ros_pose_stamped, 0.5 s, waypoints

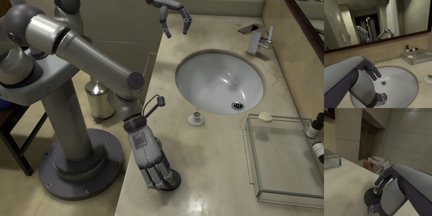R 728 -356 805, 47 2 -88, 44 -87 21, 55, tips 16 11 136, 25 82 138, 6 83 138, -15 83 133. L 567 160 955, 36 -34 -87, -90 -37 -22, 46, tips 16 -20 137, 25 -82 138, 5 -83 138, -15 -83 133. Camera 859 -717 1409, -28 68 -68, 93 37 -1
right_pose: {position: {x: 0.7280, y: -0.3556, z: 0.8053}, orientation: {x: 0.938, y: 0.250, z: 0.236, w: 0.051}}
right_gripper: {position: 0.0546}
right_thumb: {thumb_x: 0.0161, thumb_y: 0.0115, thumb_z: 0.1361}
right_index: {index_x: 0.0253, index_y: 0.0825, index_z: 0.1381}
right_middle: {middle_x: 0.0055, middle_y: 0.0826, middle_z: 0.1380}
right_ring: {ring_x: -0.0146, ring_y: 0.0828, ring_z: 0.1335}
left_pose: {position: {x: 0.5675, y: 0.1603, z: 0.9552}, orientation: {x: 0.788, y: -0.560, z: 0.254, w: 0.038}}
left_gripper: {position: 0.0458}
left_thumb: {thumb_x: 0.0165, thumb_y: -0.0202, thumb_z: 0.1367}
left_index: {index_x: 0.0253, index_y: -0.0823, index_z: 0.1379}
left_middle: {middle_x: 0.0055, middle_y: -0.0827, middle_z: 0.1376}
left_ring: {ring_x: -0.0147, ring_y: -0.0831, ring_z: 0.1334}

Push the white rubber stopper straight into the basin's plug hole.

right_pose: {position: {x: 0.7279, y: -0.3552, z: 0.8084}, orientation: {x: 0.938, y: 0.250, z: 0.236, w: 0.051}}
right_gripper: {position: 0.0452}
right_thumb: {thumb_x: 0.0164, thumb_y: 0.0211, thumb_z: 0.1369}
right_index: {index_x: 0.0253, index_y: 0.0833, index_z: 0.1378}
right_middle: {middle_x: 0.0055, middle_y: 0.0829, middle_z: 0.1372}
right_ring: {ring_x: -0.0145, ring_y: 0.0824, ring_z: 0.1334}
left_pose: {position: {x: 0.5742, y: 0.1490, z: 0.9532}, orientation: {x: 0.788, y: -0.560, z: 0.254, w: 0.038}}
left_gripper: {position: 0.0454}
left_thumb: {thumb_x: 0.0164, thumb_y: -0.0195, thumb_z: 0.1369}
left_index: {index_x: 0.0249, index_y: -0.0828, index_z: 0.1377}
left_middle: {middle_x: 0.0055, middle_y: -0.0825, middle_z: 0.1375}
left_ring: {ring_x: -0.0149, ring_y: -0.0832, ring_z: 0.1333}
